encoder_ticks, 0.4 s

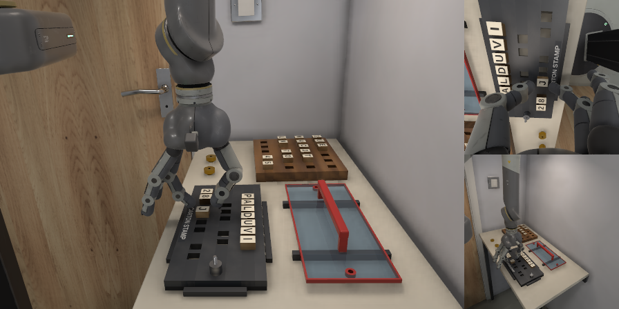R joints -2 46 -7 139 -45 -8 -122, 372 -26 56, 0 0 -100, -98 20 0, 26, tips 0 -26 175, 30 95 176, 0 24 178, -30 95 176. Torso joints 949. Camera 347 -590 354, 13 92 -36, 99 -16 -4
2021,2570,1971,3628,1540,1960,657,26,0,-26,175,30,95,176,0,24,178,-30,95,176,949

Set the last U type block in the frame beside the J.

2118,2520,2157,3554,1512,2167,618,36,0,-30,175,30,123,159,0,28,178,-30,122,159,949
